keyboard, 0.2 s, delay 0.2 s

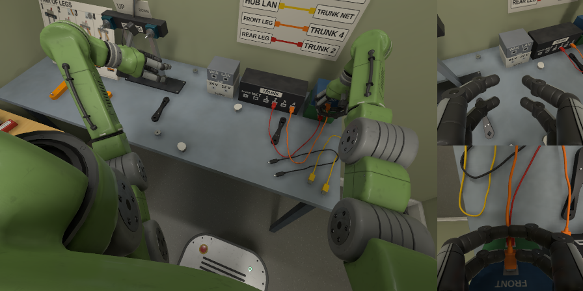R 406 541 489, 0 100 -1, -93 0 36, 0, tips 18 -7 130, 18 4 130, -18 14 130, -18 -14 130. L -187 385 541, 53 64 56, 73 0 -68, 30, tips 18 24 146, 18 -23 146, -18 -23 146, -18 24 147. Base. Camera 1396, 0 84 54, 100 0 0

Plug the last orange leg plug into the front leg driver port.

R> d1 w4 index 0 -1 -1 ring 0 1 -1 L> x1
